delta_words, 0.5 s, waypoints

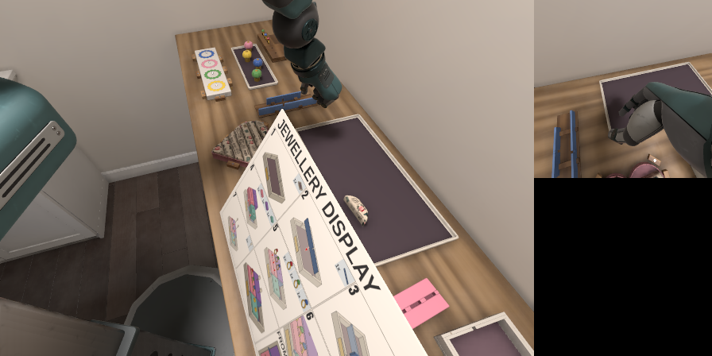R 107 392 548, -19 80 57, 84 43 -33, 18, tips 15 23 125, 15 70 126, 7 43 74. Base. Camera 1396, -2 80 60, 100 2 0

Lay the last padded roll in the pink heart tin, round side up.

R right 0 tipaway 0 close 1t500500500i500500500m500500500 B542494342
